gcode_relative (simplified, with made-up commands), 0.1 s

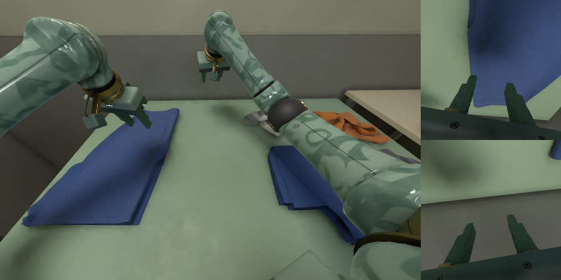R 764 -285 955, 55 -15 -82, 25 97 -1, 50. L 616 18 929, 28 -18 -94, 57 82 1, 44. Base. Head -25 45. Camera 232 -34 1183, 64 -30 -71, -42 -91 0

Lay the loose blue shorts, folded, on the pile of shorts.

M100 (base) 1.4 4.9 -3.0
